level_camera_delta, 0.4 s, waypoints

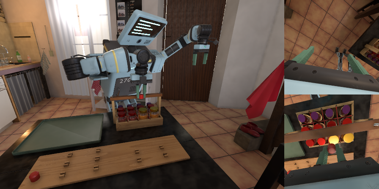R -7 241 667, -1 100 1, 96 1 28, 25. L 407 93 930, 0 100 0, -84 0 -55, 110. Base. Camera 1172, 0 33 94, 100 1 0

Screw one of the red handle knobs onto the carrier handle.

R590469559500445499475 L500500500500500500500 B500500500
